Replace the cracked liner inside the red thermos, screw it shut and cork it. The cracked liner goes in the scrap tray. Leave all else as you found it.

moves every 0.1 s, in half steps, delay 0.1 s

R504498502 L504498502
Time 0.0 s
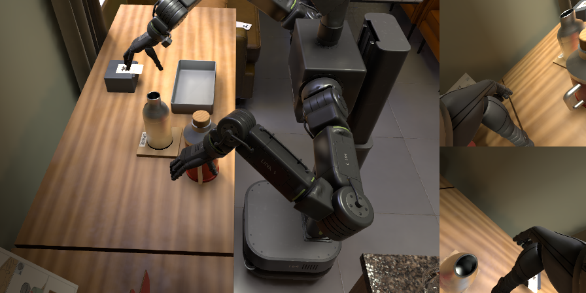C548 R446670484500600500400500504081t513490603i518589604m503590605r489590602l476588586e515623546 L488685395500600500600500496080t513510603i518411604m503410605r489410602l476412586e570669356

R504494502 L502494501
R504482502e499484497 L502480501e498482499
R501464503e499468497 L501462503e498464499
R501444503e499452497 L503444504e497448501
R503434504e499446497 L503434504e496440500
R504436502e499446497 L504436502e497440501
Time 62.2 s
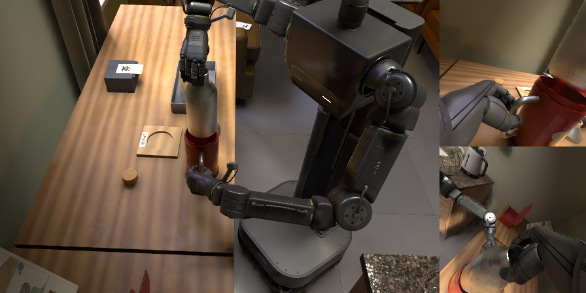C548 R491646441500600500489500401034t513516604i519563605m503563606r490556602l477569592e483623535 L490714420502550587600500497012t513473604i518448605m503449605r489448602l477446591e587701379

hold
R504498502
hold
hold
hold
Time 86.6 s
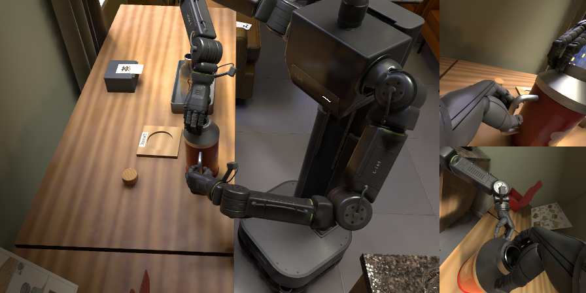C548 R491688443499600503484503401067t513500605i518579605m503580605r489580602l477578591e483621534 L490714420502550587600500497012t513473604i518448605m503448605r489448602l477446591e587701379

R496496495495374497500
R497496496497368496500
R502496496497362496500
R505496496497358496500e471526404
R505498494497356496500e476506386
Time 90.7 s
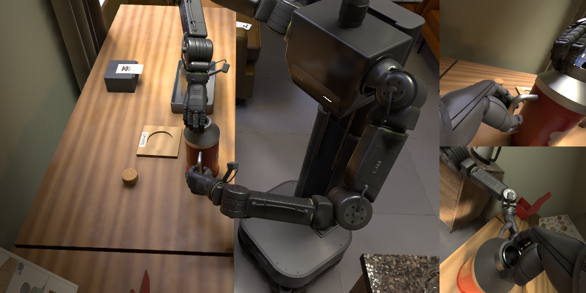C548 R490688443501600502485502401047t512513604i518574605m503572605r490566603l477565592e483624536 L490714420502550587600500497012t513473604i518448605m503448605r490447602l477446591e587701379

R504506493496636503500r500493498e477472396
R504506493496636503500l500498500e489434361
R503506495498634504500m501483497r500496499e511400335
R503506495501632503500t507548477r500500501e538378322
R500504496503616504500l500501500e555388342
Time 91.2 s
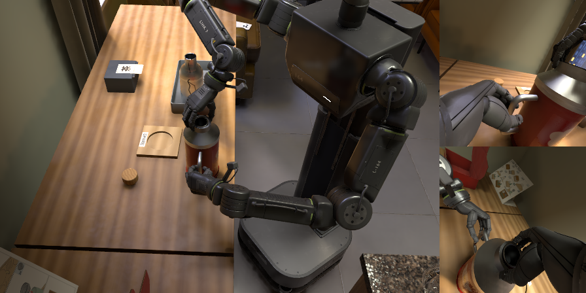C548 R491688442502600499412501453047t512512604i518573605m503571605r489563602l477565592e481616517 L490714420502550587600500497012t513473604i518448605m503448605r490448602l477446591e587701379

R499504497503592504500e559412373
R498504499503572504500e556434401
R497504501501562503500e554446418
R497504501501558503500e555454425 Lr499502500
R497504501499558502500e549466435
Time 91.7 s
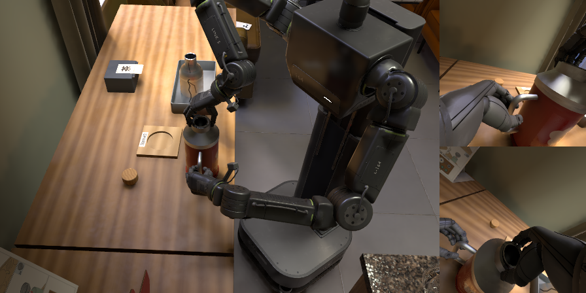C548 R491688441500600500401500516047t510513604i519573605m503572605r489565603l477566592e492598493 L490714420502550587600500497012t513473604i518448605m503448605r490448602l477446591e587701380

R500504500500556500500t511548477r500499499l500499500
R499504502500556500500
R499504502502556501500t514547477m500482496r501494498e519500458 Lr501503499
R499504502502558501500r501492499l500501500e522498457
R499504502502558501500 Lr501504499
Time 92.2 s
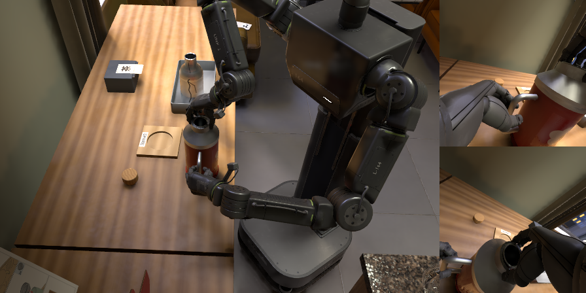C548 R491688441500600500414500551047t507513604i520572605m504573605r489565602l477565592e498594483 L490714420502550587600500497012t513473604i518448605m503448605r489447603l477446591e587701379

R499504502500558500500t515548476i496469493r500498500e516504465
R501504503500550500500t518548476m499481496r500501500l500499500
R501502503500538500500 Lr501506498
R499502502500528500500t522548476m500483497e507504483
R501498503500494500500i495469493r500496499l500501500e499500502 L501498503m500502499r501507498
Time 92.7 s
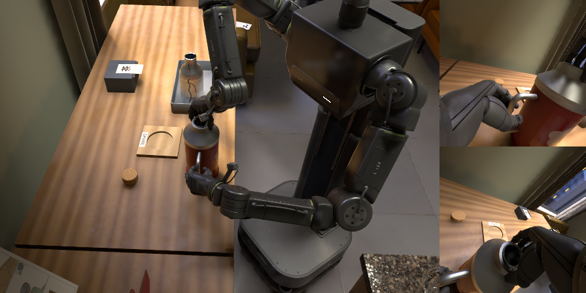C548 R491688441500600500436500577045t502514603i521571605m503571605r489564602l476565592e502594477 L490714420502550587600501497012t513473604i518448605m503447606r489445603l477446591e587701379

R501498503 Lr501508497
Lm501503498r501509497
Rt522548475i495468492r500502501l501500500 Lr501510497
Rr500504501l501499500 Lm501503499r501510497
Rt515532490i496478497m500490498r500502500l500499500 Lm500503499
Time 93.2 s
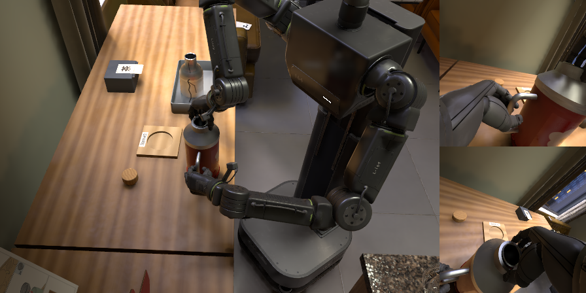C548 R491688441500600500433500574045t505514604i521572605m503571605r489562602l477566592e502593478 L490714420502550587600501497012t513473604i518448605m504448605r490445603l477446591e586701379

R499498502t502506500i499496500m500498500r500498499l499500500 Lr501510497
R499496502t500499500i501501500m500501500r500498499l499502500 L504500502r501510496
Rt501499500i501502500m501502500r500500499l500503500
R499492502t503500500i501503500m500503500r500502500l500503500 Lm500499501
R502480501t502499500i500503500m500503500r500503500l500503500e517482498 Lr500501500
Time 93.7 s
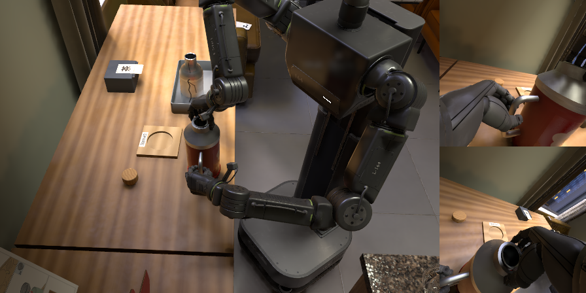C548 R491687441500600500434500575050t502510603i521573605m502572605r489563601l476567592e502593478 L490714420502550587600500497011t513473604i518448605m504450604r490454600l477446591e587701379

R499464502500498500500t505494500i499507500m500507500r500508501l500507500e529468506 Lm500498501r499498501
R496440500500494500500t508486500i498511500m501511500r500515500l501508499 Lr499494503
R485434499500490500500t510485500i497508500m501511500r501516500l501508498 Lr499493502
R464448495500488500500t505492501i497505500m501506500r500509500l500506498 Lr500495502
R441482492500486500500t502500501i498500500m500500499
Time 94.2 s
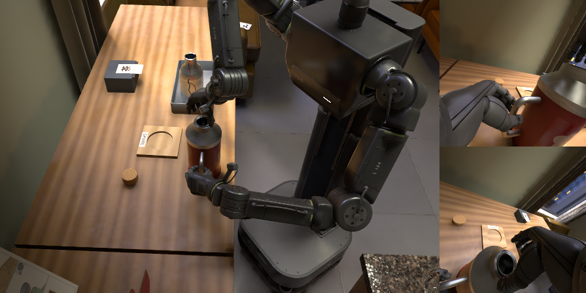C548 R490680441500600500432500573074t511498604i520585605m503583606r489578602l477575592e506588481 L490714420502550587600500497012t513473604i518448605m504448605r490450601l477446591e587701379

R419522487500482500500i499498500m500497500r500499500
R405556484500478500500t500503500i500496500m500496500l500502499
R399580481499472502500t500502500i500496500m500497500
R397594482499470502500i500497500e432588492
R398600483499468502500m500499500e426604500
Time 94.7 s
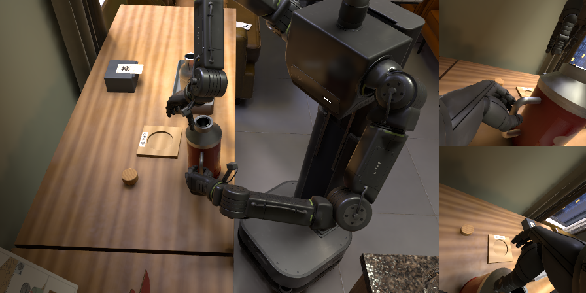C548 R475683438501600500423501564071t513498604i518582605m503581605r489581602l477580590e500593482 L490714420502550587600500497012t513473604i518448605m504448605r490448602l477446591e587701379

R398604483499468502500e431608503
R400604484499468502500e436614505
R401604482498468504500e442622513
R401602482498468504500e445636519
R403602483498470504500e456640520
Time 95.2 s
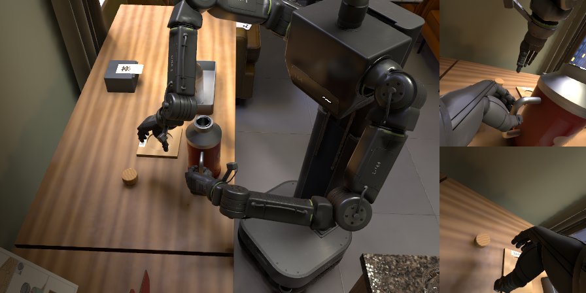C548 R454704433501600501411501546069t513499604i518580605m503581605r489581602l477579590e486614482 L490714420502550587600500498012t513473604i518448605m504448605r490448602l477446591e587701379

R406596485499476502500e470636514
R420584490499482502500e484618505
R438562493499486502500e493588496
R462542496e499564497
hold
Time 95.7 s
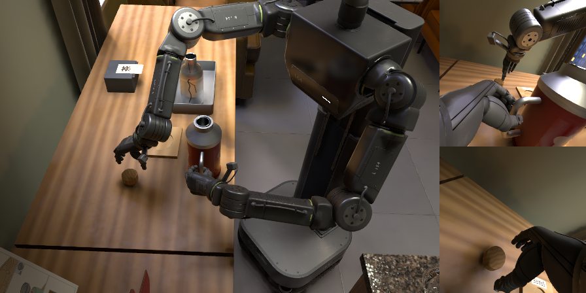C548 R436722430501600501405500531069t513499604i518580605m503580605r489581602l477579590e480639484 L490714420502550587600500498012t513473604i518448605m504448605r490448602l477446591e587701379

R494510499
hold
hold
hold
R503506499t500502500i500499500m500498500r500498500l500498501
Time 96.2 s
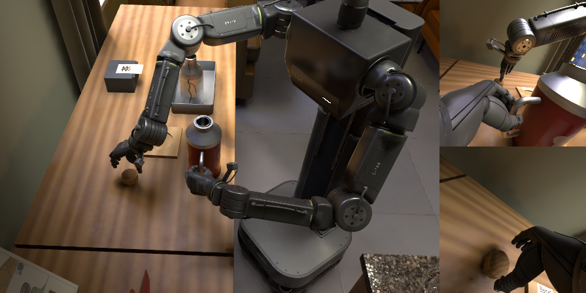C548 R433725430500600501404500529069t513499604i518580605m503580605r489581602l477579590e480643484 L490714420502550587600500497012t513473604i518448605m504448605r490448602l477446591e587701379

R505516496t500506500i500495500m500495500r500494500l500495502
R507534495
R508548493t500505500i500496500m500495500r500494500l500495501e509548487
R506548497t500505500i500496500m500495500r500494500l500495500e508550488
R505540498t500505500i500496500m500495500r500495500e508542493
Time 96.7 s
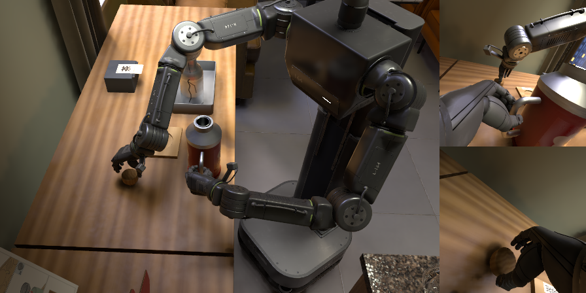C548 R434730429500600501404500529058t513504604i518575605m503575605r489574602l477573592e481646483 L490714420502550587600500497012t513473604i518448605m504448605r490448602l477446591e587701379

Rt500505500i500496500m500495500r500495500l500497500
R502510501t500505500i500495500m500495500r500495500l500496500
R502502501t500505500i500495500m500495500r500495500l500495500
Rt500504500i500495500m500495500r500495500
Rt500501500i500500499m500499500
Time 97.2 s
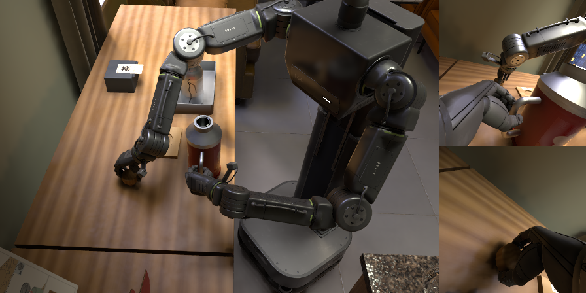C548 R434734428500600500404500529046t513510604i518569605m503568605r490566602l477566592e482651482 L490714420502550587600500497012t513473604i518448605m504448605r490448602l477446591e587701379

Rt501513498i500494499m500497499
Rt502526495i500488499m500494499
Rt502534491i499483498m500491498
Rt502531491
Rt502531490i499479496m501487497r500498500l500497500
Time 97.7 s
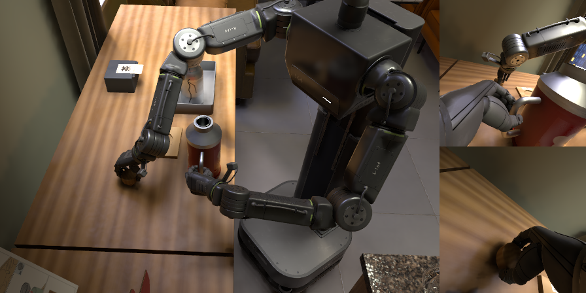C548 R434734428500600500404500529042t513514604i518569605m503568606r490563602l477565592e482651482 L490714420502550587600500497012t513473604i518448605m504448605r490448602l477446591e587701379

hold
Rl500498500
hold
R501500503
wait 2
R502488501
R502474501
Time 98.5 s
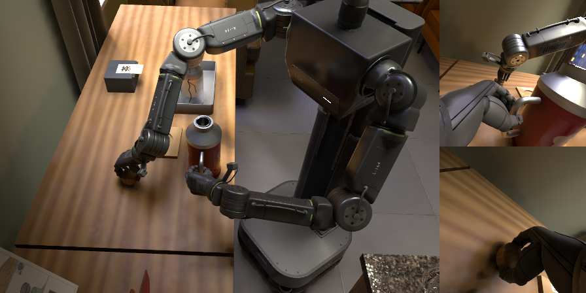C548 R434734428500600500404500529042t513514604i518569605m503568606r490561602l477563592e482651482 L490714420502550587600500497012t513473604i518448605m504448605r490448602l477446591e587701379

R504450502500496500500
R510426503500494500500
R520402506500492500500
R532382508500490500500e487420543
R544374511500488500500e490412549
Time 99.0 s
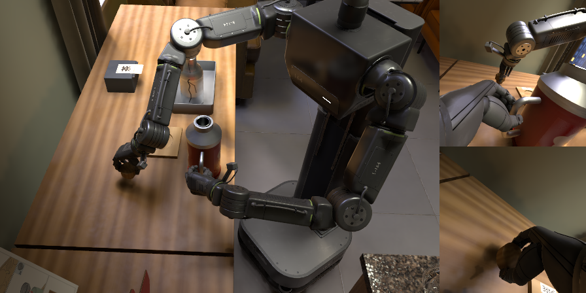C548 R435724429500600500404500526042t513514604i518569605m503568606r490561602l477563592e480645486 L490714420502550587600500497012t513473604i518448605m504448605r490448602l477446591e587701379

R558372514500486500500e497404550
R570378516500484500500e506396546
R583384518501484498500e515390537
R593392521501484498500e523392534
R599398522501484498500e531392532
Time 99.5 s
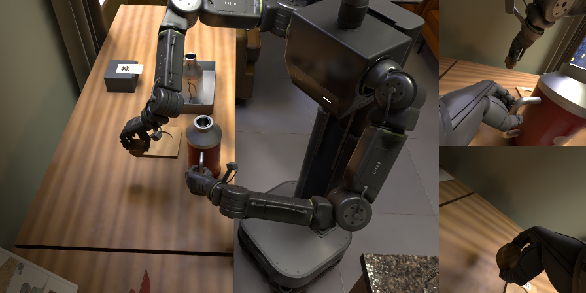C548 R446700431499600499401499517042t513514604i518569605m503568606r490561602l477563592e479625496 L490714420502550587600500497012t513473604i518448605m504448605r490448602l477446591e587701379

R607406524501482498500e537396528
R611412526503482499500e547392522
R617418527503484499500e551402520
R619424526503486499500e560402515
R621432527501486498500e561412513
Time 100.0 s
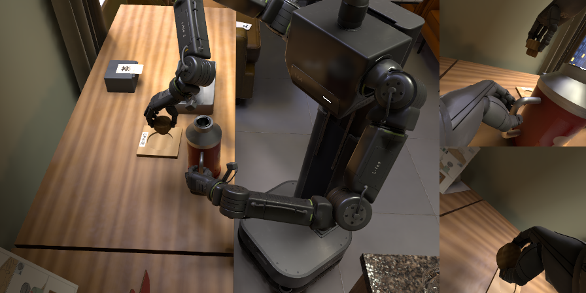C548 R467681436499600499400499505042t513514604i518569605m503568606r490561602l477563592e487603503 L490714420502550587600500497012t513473604i518448605m504448605r490448602l477446591e587701379

R619444526501486498500e568414508
R604472525501488498500e556436497
R586500520
R556522513501494498500
R532530508
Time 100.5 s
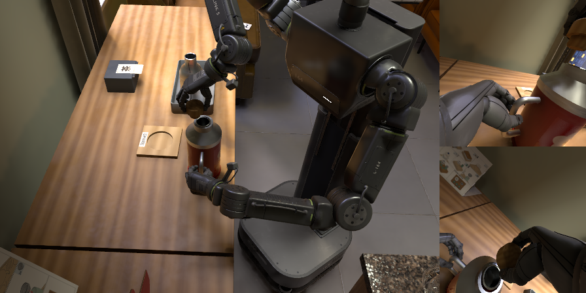C548 R489672441499600499400499496042t513514604i518569605m503568606r490561602l477563592e498587504 L490714420502550587600500497012t513473604i518448605m504448605r490448602l477446591e587701379

R514524503
hold
R504504502501500498500
R504500502
hold
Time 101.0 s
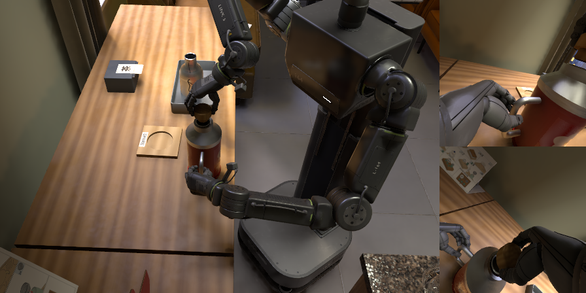C548 R493676441499600500400499494042t513514604i518569605m503568606r490561602l477563592e498588501 L490714420502550587600500497012t513473604i518448605m504448605r490448602l477446591e587701379

hold
R502506501t505542482i499472493m500483495 Lt500506500i500494500m500494500r500494500l500494500
R503514504t506544480i499471493m500482495 Lt500511500i500489500m500489500r500489500l500489500
R503522504t506546478i499469491m501480494r500498500l500498500 Lt500513500i500487500m500487500r500489500l500487500
R504524502i498468491 Lr500491500
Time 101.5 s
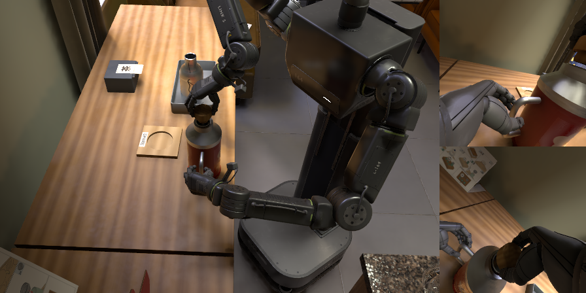C548 R493677441500600500400500495041t513515604i518569605m503568605r490561602l477563592e498588501 L490714420502550587600500497026t513480604i518441605m504441605r490441602l477439591e587701379

R502526501
R502528501
R502530501i500468491m501480494r500494499 Lt500501500
R504534502
R502534501e494514477
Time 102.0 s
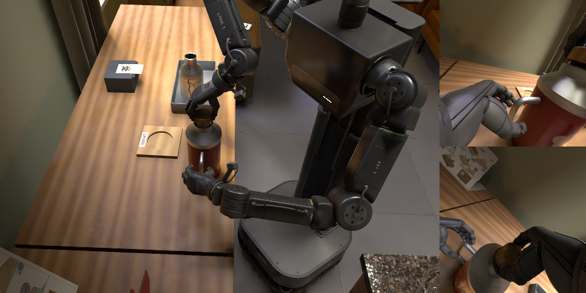C548 R493682441500600500400500495041t514515604i517569605m503568605r489558602l477561592e496591498 L490714420502550587600500497039t513487604i518435605m504434605r490434602l477433591e587701379

R502532501t504546477r501498500
Rt504547477i500469492m501482496
R502524501
hold
hold
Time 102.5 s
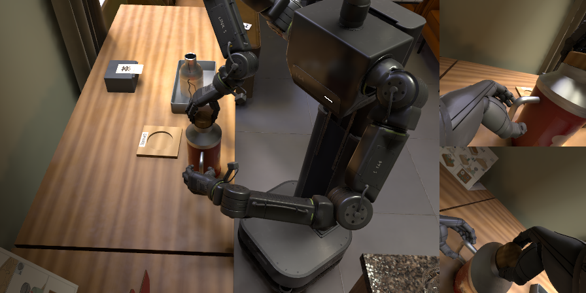C548 R493684441498600500400498495041t514515604i518569605m502568604r489558602l477561592e496591496 L490714420502550587600500497040t513487604i518435605m504434605r490434602l477433591e586701380

hold
hold
L496500498
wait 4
R501514503t501526493i500484498m501491499r500499500 L498496490
R501506503t500499500i500499500m500499500r500499500 L498488481
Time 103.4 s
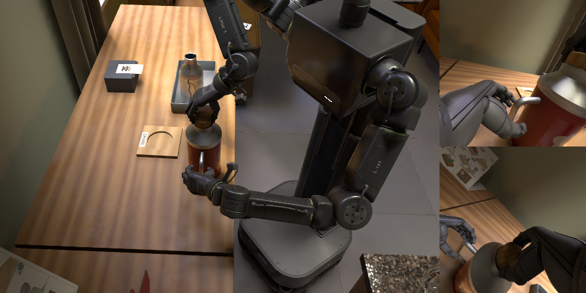C548 R493684441498600500400498495041t514515604i518569605m502568604r489558602l477561592e496592496 L490714420502550587600500497040t513487604i518435605m504434605r490434602l477433591e586700380

R501504503i500501500m500501500r500501500l500501500 L498476461
R502500501t500499500i500502500m500502500r500502500l500502500 L498462443
R504490502t500500499i500503500m500503501r500503500l500503500 L503444425
R504472502500500500500t500500499i500503500m500504501r500504500l500504500 L507430418
R502442505t499491499i500508500m500510501r500513500l500512500 L513422428
